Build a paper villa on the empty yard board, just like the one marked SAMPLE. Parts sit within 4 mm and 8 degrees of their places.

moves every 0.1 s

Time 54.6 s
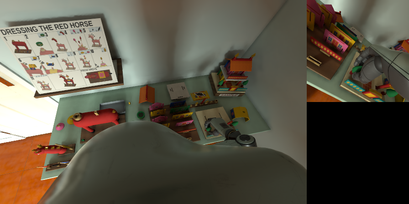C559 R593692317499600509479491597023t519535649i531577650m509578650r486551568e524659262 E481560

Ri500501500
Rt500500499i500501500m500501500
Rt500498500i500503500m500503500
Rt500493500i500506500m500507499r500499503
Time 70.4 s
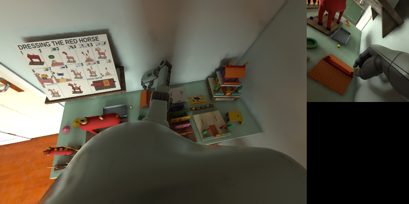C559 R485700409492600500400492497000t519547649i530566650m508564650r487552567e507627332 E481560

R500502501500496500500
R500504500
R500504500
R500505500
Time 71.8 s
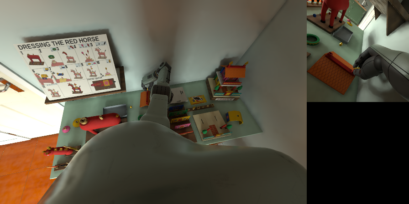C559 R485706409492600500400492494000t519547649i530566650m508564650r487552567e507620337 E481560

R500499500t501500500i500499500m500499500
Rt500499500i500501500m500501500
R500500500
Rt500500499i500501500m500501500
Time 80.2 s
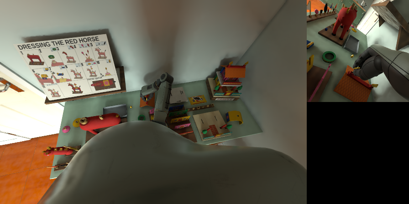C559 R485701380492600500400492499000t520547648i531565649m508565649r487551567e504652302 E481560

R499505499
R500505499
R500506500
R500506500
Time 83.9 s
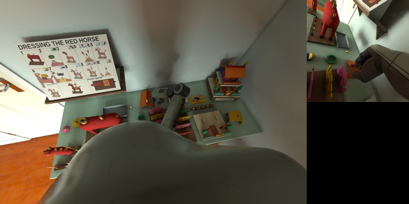C559 R504686366492600505411491545014t520539648i531572650m508572650r487548580e506660279 E481560

hold
B500500501
B498500508
B494500522
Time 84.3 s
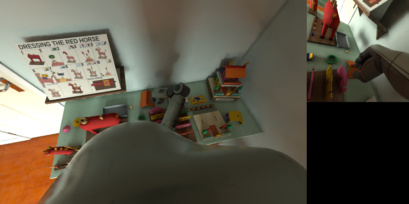C559 R504686366492600505411491545014t520539648i531572650m508572650r487548580e506660279 E481560

B490500536
R499499499 B487499547
B486499554
R499500500 B486499554
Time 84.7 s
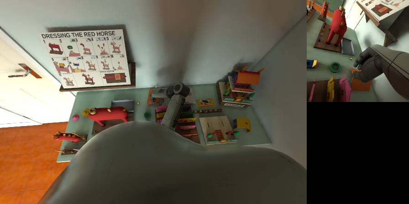C559 R504686366492600505411491545014t520539648i531572650m508572650r487548580e506660280 E481560

B487499548
B489500538
B493500525
R501500500 B497500511
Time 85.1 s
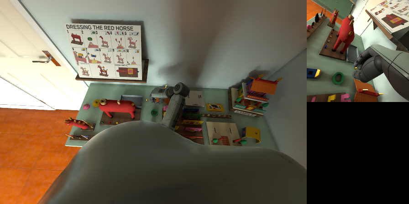C559 R504686366493600505411491545014t520539648i531572650m508572650r487548580e506660280 E481560

hold
R501500501
R501500500
hold
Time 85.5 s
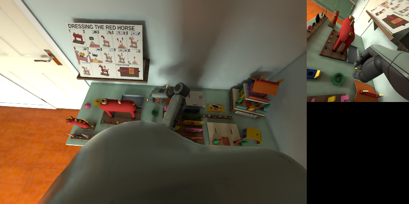C559 R504686366492600505411491545014t520539648i531572650m508572650r487548580e506660279 E481560

hold
hold
hold
E492500
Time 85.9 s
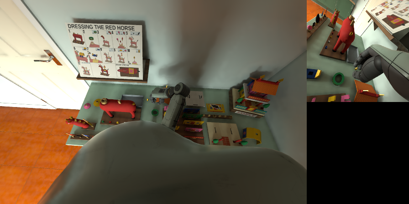C559 R504686366492600505411491545014t520539648i531572650m508572650r487548580e506660279 E481560

E469500
E437501
E405501
E383502
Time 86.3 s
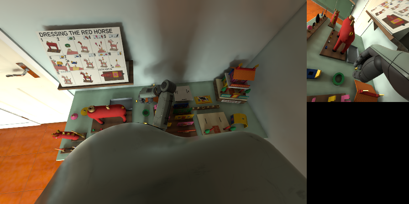C560 R477686364491600503403491524014t520539648i531572650m508572650r487548580e498660280 E468561

E375502
E384502
E409501
E445500
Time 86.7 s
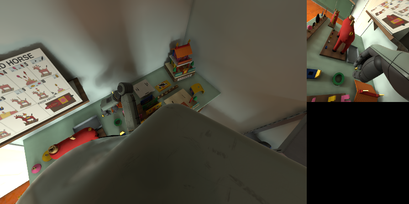C560 R425686341491600499403491479014t520539648i531572650m508572650r487548580e481660275 E442561

hold
hold
hold
hold
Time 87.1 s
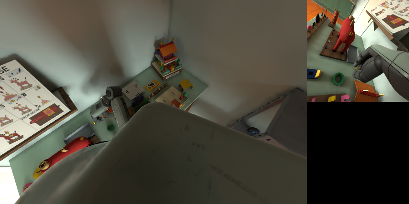C560 R413686330491600498407491466014t520539648i531572650m508572650r487548580e477660273 E434561

hold
hold
R510499498500507500500
R522498496500515500500
R533497493500522501500
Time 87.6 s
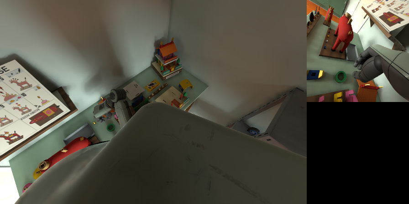C560 R419685329491600499402491480014t520539648i531572650m508573650r487548580e480661268 E434561

R540496492500526501500
R543496492500528500500
R543496492500529500500
R542497492500529500500
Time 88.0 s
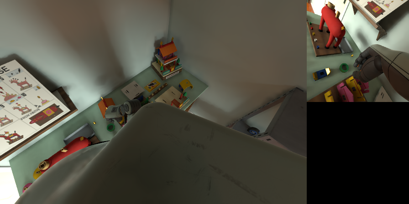C560 R435684327489599503402489518014t520539648i531572650m508572650r487548580e488663247 E434561

R539497493500529499500
R533498494499530499500
R528499495500529499500
R528500495500524499500
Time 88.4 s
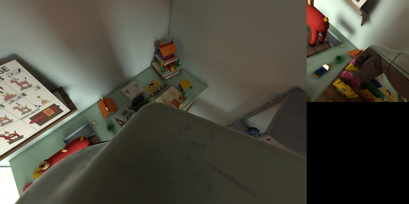C560 R451682324491599506420489558014t520539648i531572650m508572650r487548580e489662228 E434561

R529502495500519500500
R525509496500511500500
R519515497
R510511498
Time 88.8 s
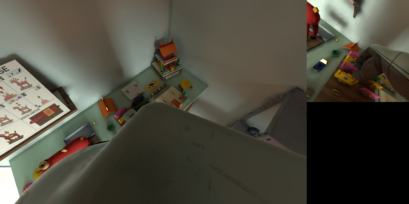C560 R462686323491599507431489572014t520539648i531572650m508572650r487548580e486659219 E434561

hold
R500501500
hold
R500502500
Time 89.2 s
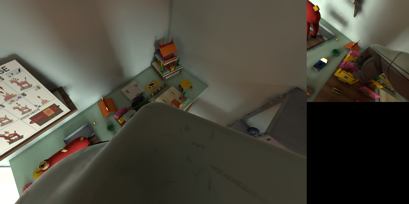C560 R462687323492599507431489572014t520539648i531572650m508572650r487548580e486659218 E434561

R499510501501500499500
R499521501
R500527501
R500528501500501500500t500501500m500499500
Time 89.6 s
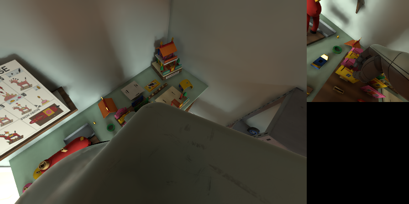C560 R462696323493599508431489572014t520539648i531572650m508572650r487548580e486658216 E434561

R500526500t500504500i500496500m500495500
R500522499t500504500
R500512500t500504500i500496500m500495500
R500504500t500504500i500496500m500495500
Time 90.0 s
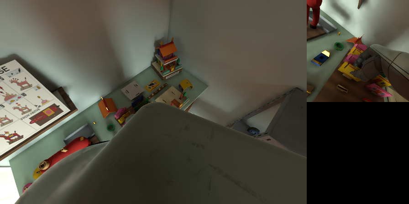C560 R462704323493599508432489572006t520543648i531568650m508567650r487548580e486658215 E434561

Rt500504500i500496500m500495500
Rt500499500i500496500m500499500
Rt500501499i499500500m500499499
R500500500t500507498i499499499m499496498r500500499
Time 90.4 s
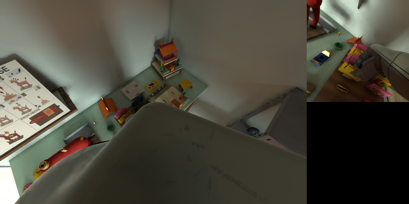C560 R462704323493599508432489572002t520544648i530565650m508565650r487548580e486658214 E434561

R500498500t501514496i499496498m499494497r500500496
R500487500t502516495i499494498m499492497
R502474502i499494498r500500496
R510466510m500492496r500500497
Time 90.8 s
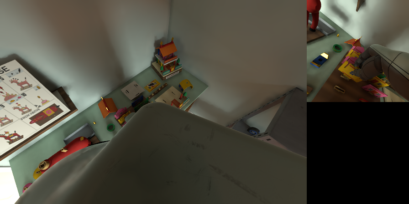C560 R463696324493599508432489572000t520546648i530565650m508564650r487548575e486658215 E434561

R519464520t501514495r500500497
R527471529r500501497
R533480534499502500500
R532487531499512500500r500501497
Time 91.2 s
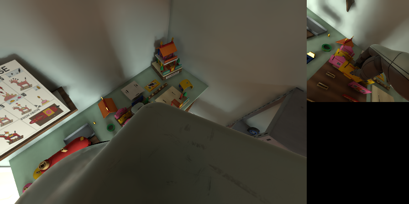C560 R475685336493599509434489575000t520547648i530565650m509564650r487549571e484662232 E434561

R527492527499522499500
R525496525500528499500r500501497
R526497527500529499500
R530498531500527499500
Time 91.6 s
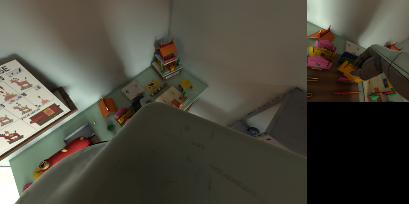C560 R487683349497600509469490595000t520547648i530565650m509564650r487550568e486663239 E434561

R534499535500524499500r500501499
R537499537500522499500
R537499538501522499500
R537499538501522499500
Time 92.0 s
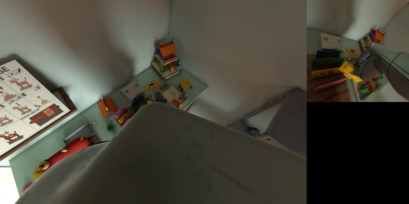C560 R503683365500600509502491600000t520547648i530565650m509564650r487551567e488663251 E434561

R537499538500521499500
R537499538500521499500
R536499537500522499500
R531499532501525499500
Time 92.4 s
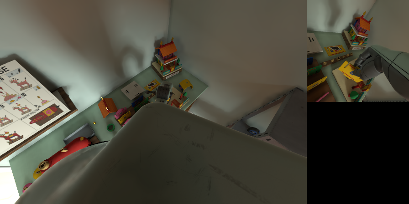C560 R519682381502600507535492594000t520547648i530565650m509564650r487551567e492661267 E434561

R527500528501528498500
R523501525500529498500
R522502525500528499500
R527506529500519499500
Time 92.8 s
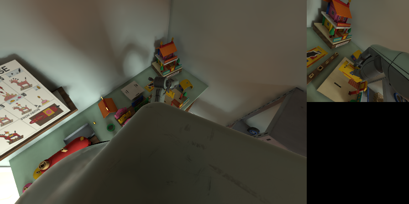C560 R530683392505600506569492572000t520547648i530565650m509564650r487551567e494657282 E434561

R533511533500509499500
R533519533
R529525529
R518528518
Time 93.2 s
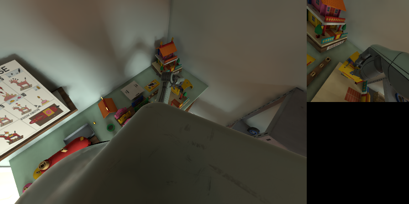C560 R542691404505600504572493569000t520547648i530565650m509564650r487551567e499651296 E434561

R507526508
R501516502
hold
hold
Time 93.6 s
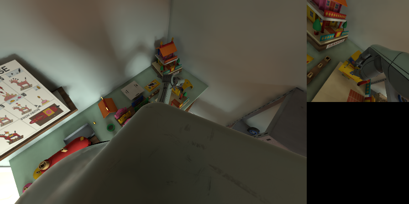C560 R544697407506600505572492569000t520547648i530565650m509564650r487551567e500650297 E434561

hold
R500503500501498500500
R500505500501496500500
R500505500501495500500
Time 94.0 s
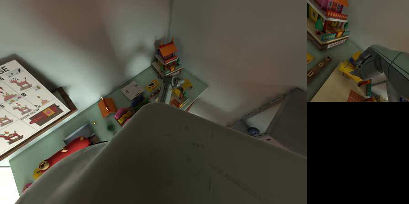C560 R544699407506600506570491571000t520547648i530565650m509564650r487551567e501651296 E434561

R499505501501496500500
R500505500
R500505500
R500506500t500513496
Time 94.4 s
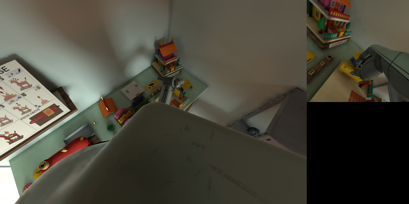C560 R544701407506600507568491573000t520547648i530565650m509564650r487551567e501651295 E434561

R500506500
R500505500
R500504500
R500503499
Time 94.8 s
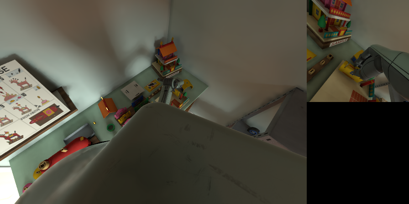C560 R544703407506600507568491573000t520546648i530565650m509564650r487551567e501651295 E434561

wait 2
R500501500
R500501500499500500500t500510497i499495498m499495498
R500500500t500503499i500498499m500498499
Rt500499500i500501500m500501500
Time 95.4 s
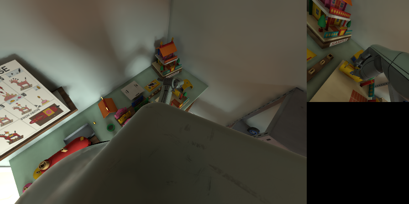C560 R544703407506600506568491573000t520546649i531566650m509564650r487551567e501651295 E434561

hold
Ri500501500m500501500
Rt500499500i500501500m500501500
Rt500497500i500503500m500503500
Rt500494500i500506500m500507500r500499504
Rt500496500i500505500r500497507
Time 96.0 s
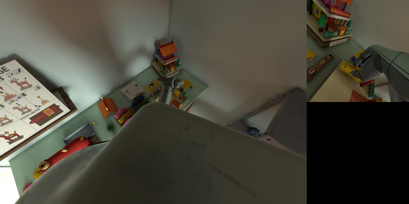C560 R544703407506600506568491573009t520542649i530570650m509569650r487551568e501651295 E434561

Rm499504500r500497508
Rr500499507
R500496500r500500505
R500485500
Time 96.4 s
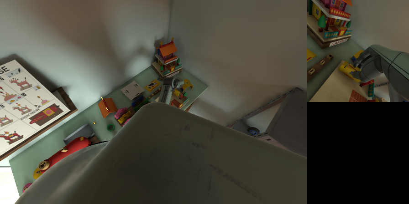C560 R544702407506600506568491573014t520540649i530573650m508573650r487548578e501651295 E434561

R495476497r500500502
R481475488
R467481479500497500500
R462488476500489500500
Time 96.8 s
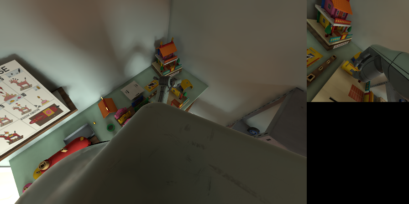C560 R534692401506600507565490576014t520540649i530573650m508573650r487548580e497654290 E434561

R461494475500481500500
R460498474500476500500
R458499473500474501500
R456499472500476501500
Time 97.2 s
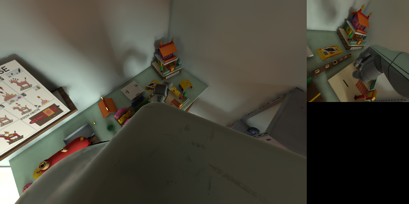C560 R516691389504599510534490593014t520540649i530573650m508573650r487548580e493660274 E434561

R455499472500478501500
R455499472499479501500
R456500473499480500500
R456500473500481501500
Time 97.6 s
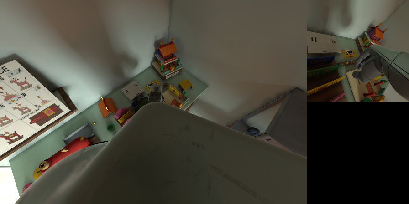C560 R497691377502599510505490599014t520540649i530573650m508573650r487548580e490663261 E434561

R456500472500481501500
R456500472500480501500
R456500472500480501500
R457500473499479501500
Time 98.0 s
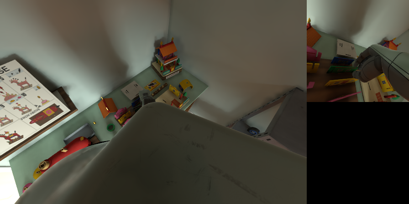C560 R478690365499599511476489596014t520540649i530573650m508573650r487548580e488663250 E434561

R459500474499476501500
R463500477500474501500
R465500478500473501500
R465501479500475501500
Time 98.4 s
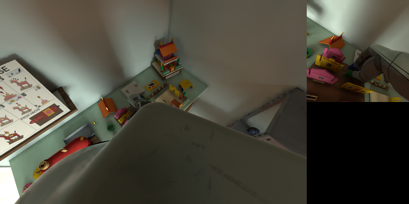C560 R462690354495599510441489580014t520540649i530573650m508573650r487548580e488663246 E434561

R464502478499481501500
R461504475499490501500
R461506476
R471511482
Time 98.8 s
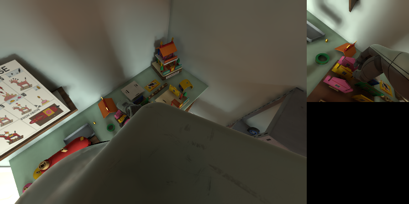C560 R446692344494599509431490572014t520540649i530573650m508573650r487548580e489663241 E434561

R484513490
R494508496
hold
R500500500
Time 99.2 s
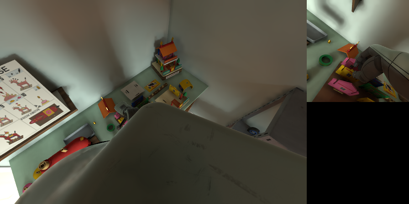C560 R443695342493599508431489572014t520540649i530573650m508573650r487548580e490663238 E434561

hold
R499503500
R499511501
R500517501500499501500t500502500i500498500m500497500
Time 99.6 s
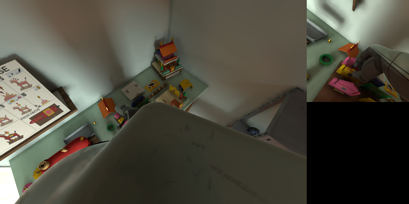C560 R443698342493599508431489572014t520540649i530573650m508573650r487548580e490663238 E434561

R500519500t500505500i500496500m500495500
R500517500500500500500i500495500m500495500
R500509500t500505500i500495500m500495500
R500502500t500504500i500495500m500495500
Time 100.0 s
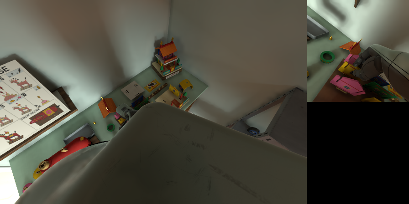C560 R443704343492599508431489571003t520545649i531567650m508567650r487548580e490663237 E434561

Rt500504500i500495500m500495500
Rt500501499i500499499m500499499
Rt500508497i499498499m500497498r500500498
Rt501514495i499496498m500495497r500500496
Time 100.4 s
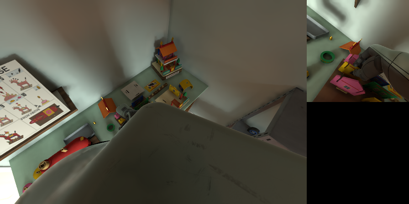C560 R443704342492599508431489571001t520545649i531566650m508565650r487548579e490663237 E434561

R500496500t501516495i499494498m499493497
R500485500i499493497m499493496r500500496
R503472502m499492496r500500497
R511462506r500500497
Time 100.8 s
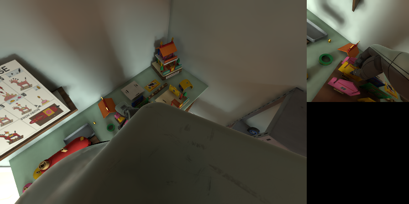C560 R444695343492599508431489571000t520547648i531565650m508565650r487548574e490663238 E434561

R521460512r500501497
R532466518
R537476521499504500500r500501497
R534485519499515500500
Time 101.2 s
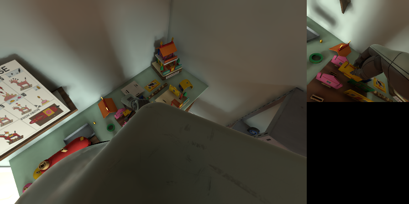C560 R458682351492599508435488575000t520547648i531565649m508565650r487550570e488663247 E434561

R529492516499524499500r500501497
R527495514499528499500
R528496515499529499500
R531498518500530499500r500501499
